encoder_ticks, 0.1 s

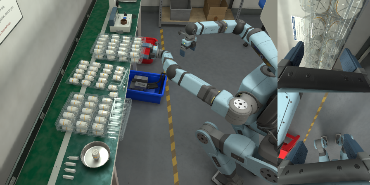R joints 97 8 -80 82 -85 101 -105, 588 49 134, 0 0 -100, 0 -100 0, 94. L joints 90 5 -121 50 11 -86 24, 890 190 39, 74 66 13, 10 8 -99, 94. Torso joints 8. Camera -209 1147 1119, 53 -44 -73, -65 -76 -1
3149,2138,1133,2976,1083,3201,850,94,3075,2106,676,2621,2174,1066,2319,94,8

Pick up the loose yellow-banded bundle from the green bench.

3149,2139,1134,2976,1083,3201,850,94,3078,2106,672,2645,2163,1038,2326,94,8
